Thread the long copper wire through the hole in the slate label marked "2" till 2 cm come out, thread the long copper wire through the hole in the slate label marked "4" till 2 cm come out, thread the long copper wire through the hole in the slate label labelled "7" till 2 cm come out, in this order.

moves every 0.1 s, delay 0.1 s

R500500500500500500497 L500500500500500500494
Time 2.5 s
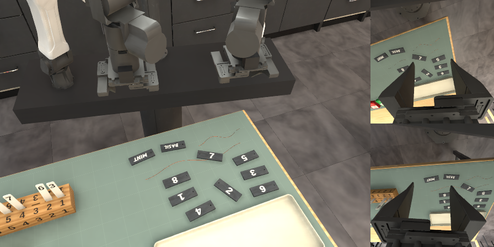C550 R466621382502600498599498515075 L529617387500600499599500515075

R503503498500496500500 L504505497501496500500
R507507496500490499493 L511513492502489501487
R511513491500481499500 L522524485502479501500
R514518487500473499493 L533534478503469502488
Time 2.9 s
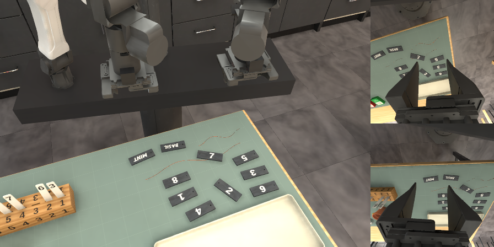C550 R467622381502600498597498523065 L531619385500600500597500523058

R516522484500467499500 L539539474503464502500
R516525483500464499493 L540540473503462502494
R516525482500463499500 L536536476502466502500
R516525483500463499493 L529529481502473502500
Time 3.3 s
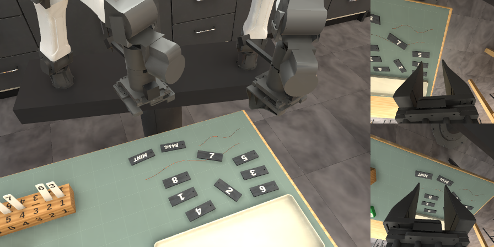C550 R471630376503600499580498560051 L545632376498600501578501563040

R516525483500464499500 L518520489502483501500
R516526482500463499493 L509512496502491501500
R517527482500462499500
R517527482500461498493
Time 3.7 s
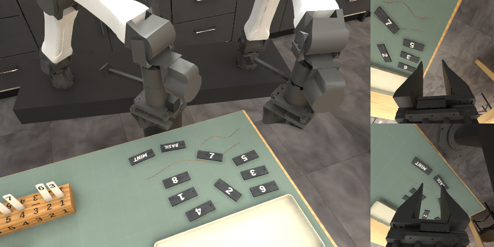C550 R475639369503600500544498590037 L551637371497600501564501577040

R516527483500462498500
R515526483500464498493
R516526483500464499500
R517527482500463498493
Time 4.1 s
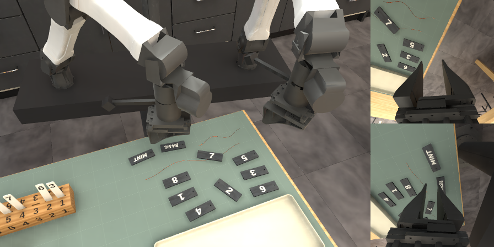C550 R480648363504600502498498600023 L551637371497600501564501577040

R517527483500463498500
R516526484500464498497
R513523485500469498500
R510519487500476498500
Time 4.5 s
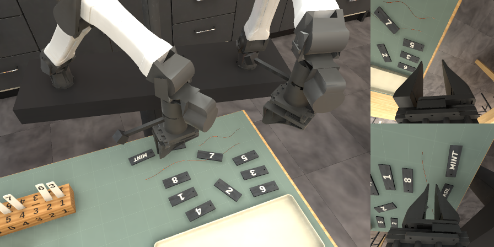C550 R484657357504600503454499589013 L551637371497600501564501577040

R507513491500485499500
hold
hold
R502504497
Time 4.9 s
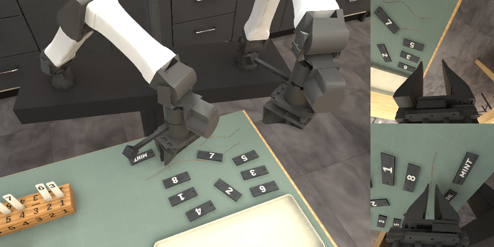C550 R486660354504600504440499580013 L551637371497600501564501577040

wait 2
R500507499500500500500
R499513501499500502500
R497519502498500503500
R495522503498500504500
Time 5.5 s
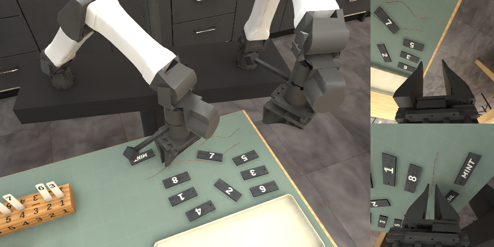C550 R486661354504600502440501580013 L551637371497600501564501577040

R497521504
R499518504
R499515503
R498513502
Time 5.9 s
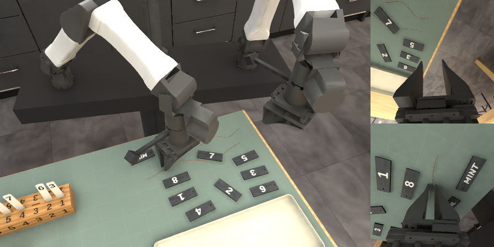C550 R486666354502600500439501580013 L551637371497600501564501577040

R498512503
R498513503
hold
R498513503501500502487
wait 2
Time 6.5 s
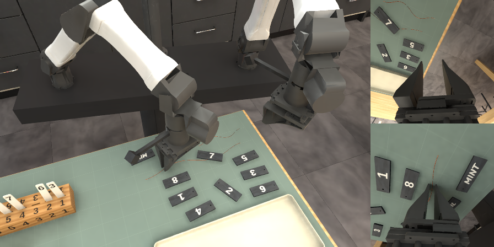C550 R486666354502600500439501579001 L551637372497600501564501577040

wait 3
R496504502501500501500
R493495501501500500500
R490492502501500500500
R485490501500502499500
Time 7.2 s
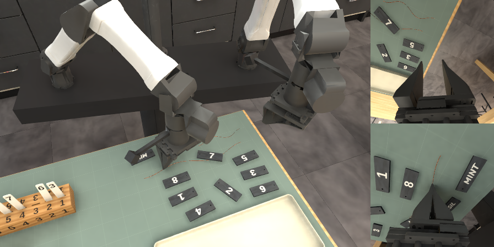C550 R485666354502600501439500579000 L551637372497600501564501577040

R477489500500505498500
R472489499499508498500
R470491500499509498500
R468493501500508499500
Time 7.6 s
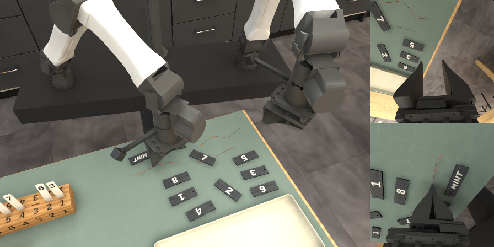C550 R477664355503600501444501583000 L551637372497600501564501577040

R465495502500508500500
R467496502500508500500
R469496502500508500500
R470496502499507500500
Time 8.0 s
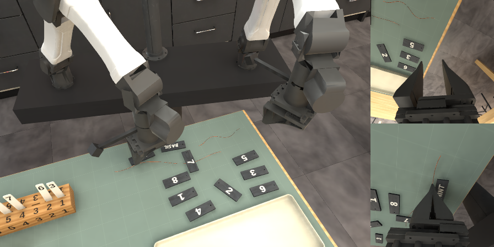C550 R465664355502600501451500587000 L551637372497600501564501577040

R477498501499506499500
R484500501
R492502499499503499500
R495501499
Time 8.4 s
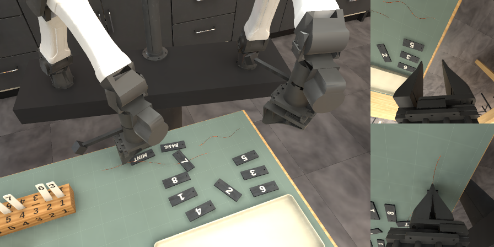C550 R458665356502600501456500590000 L551637372497600501564501577040

R498499499
hold
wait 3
R499499499500501500513
R499500499500500501500
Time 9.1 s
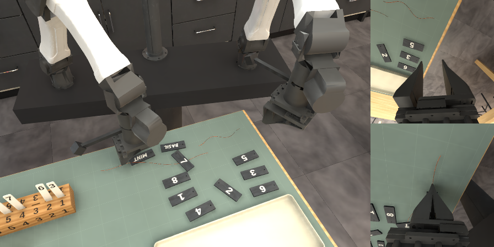C550 R457665356502600501457500590000 L551637372497600501564501577040

R499500499
hold
hold
R499500499
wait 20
L498504499
R498503501500503501500 L491506495501500501500
R498507504500507502500 L481508490501501502500
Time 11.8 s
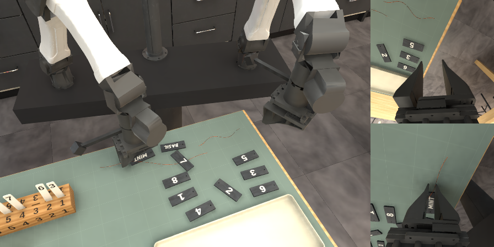C550 R458665356502600501456500590013 L551638371496600502564501577040

R497509505499512502500 L465513484502503504500
R496510506500513503500 L452518480503504505500
R497510506500510503500 L444522478504505506500
R498511505 L442523478505505506500
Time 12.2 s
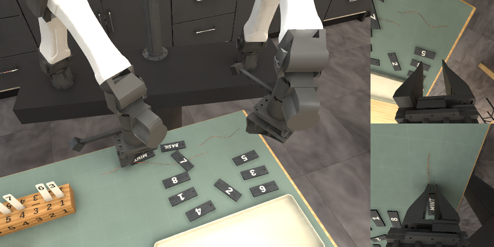C550 R457667357501600500469500595013 L538643367492600506567501574040

R498511504501502501500 L441523479506505506500
L442524482507505506500
L444523485507504506500
R499511504501501501487 L448522488506503504500
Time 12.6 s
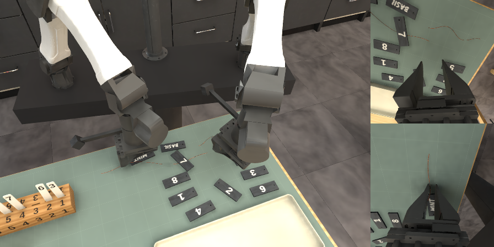C550 R457667357501600499471501596013 L517651359486598513571501570040

L455519492504502503500
L462516495
L472512498
L480509499502500500500
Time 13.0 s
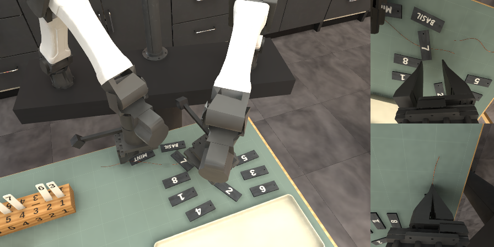C550 R457667358500600500472500596000 L502657356483597517573501568040

L488506501
hold
hold
hold
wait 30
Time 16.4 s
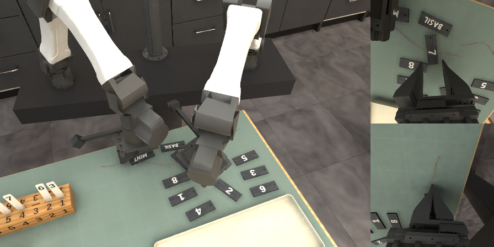C550 R457667358500600500472500596000 L499658355483597517573501568040

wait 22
L497508503
L497513504
L497519506502499501500
L497522508503499501500
L498521507
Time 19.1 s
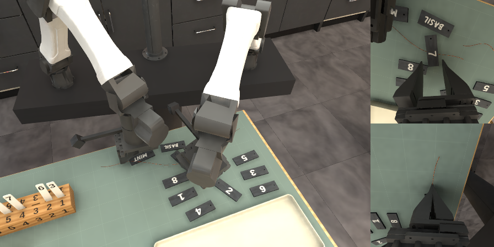C550 R457667358500600500472500596000 L498661356482597517573502569040

L498518505
L498514504
L498511503
L498510503
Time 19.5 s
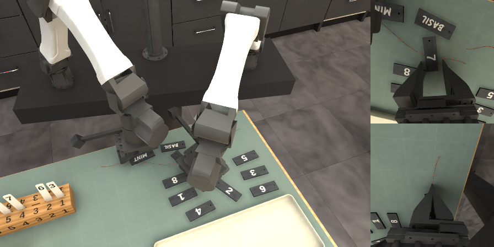C550 R457667358500600500472500596000 L498665356482597518573501569040

L498509504
hold
L499509504502500500460
hold
L498509504
hold
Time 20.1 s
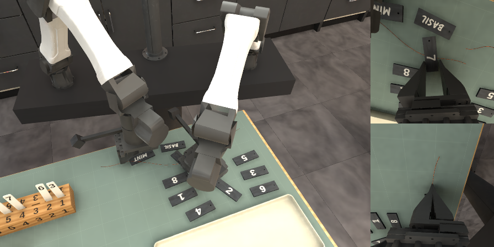C550 R457667358500600500472500596000 L498666356482597518573501569025

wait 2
L499495500501499500500
L502483498500497501500
L509479498500493501500
L519479498500486502500
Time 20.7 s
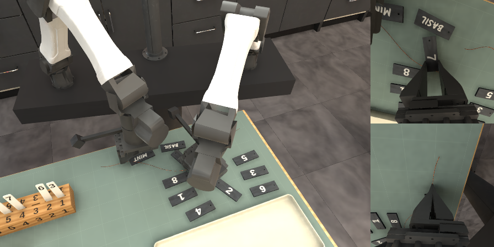C550 R457667358500600500472500596000 L499664357482597519572500570024

L534482494500477504500
L544488491500470505500
L543496491500471505500
L534503495501477504500
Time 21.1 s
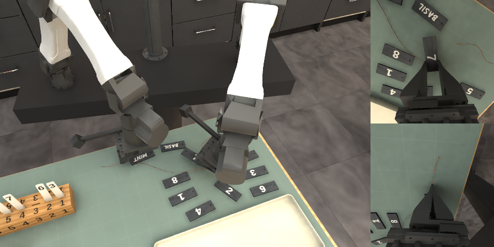C550 R457667358500600500472500596000 L510661355475596515553500585024

L519507498501486503500
L510509499
L503509500500497501500
L501511502501498501500
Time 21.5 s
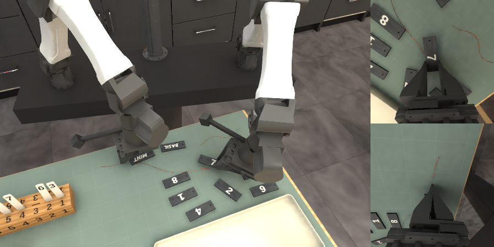C550 R457667358500600500472500596000 L519664354470595511534499594024

L501511502
L500510503
hold
L500509503502499501512
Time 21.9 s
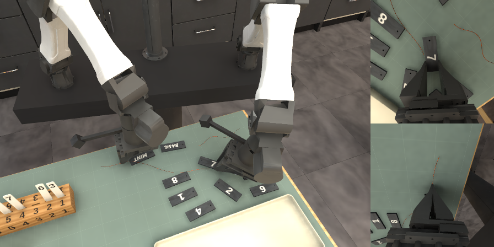C550 R457667358500600500472500596000 L520666354470595510533500594024

hold
hold
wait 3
R501497501 L501497502501500499500
R503483501499501500500 L501486498499502499500
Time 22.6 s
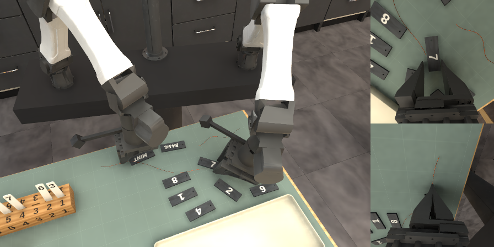C550 R457667358500600500472500596000 L519665354469595509533502594036

R505469500499503499500 L504481491498505496500
R510458497498506497500 L506480482496509493503
R515450491499511497500 L509483470492516489500
R517449488500517497500 L511491464491521487500
